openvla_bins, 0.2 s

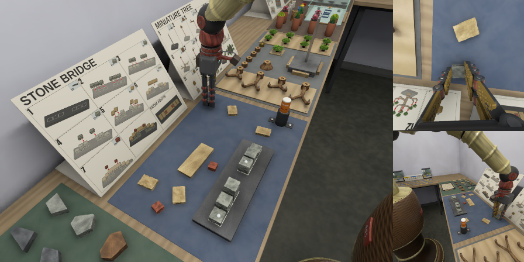R 51 -120 864, 3 71 70, -34 67 -66, 29. Base. Camera 545, -4 -72 -70

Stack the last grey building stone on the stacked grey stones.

129 125 122 128 124 124 45 128 128 128
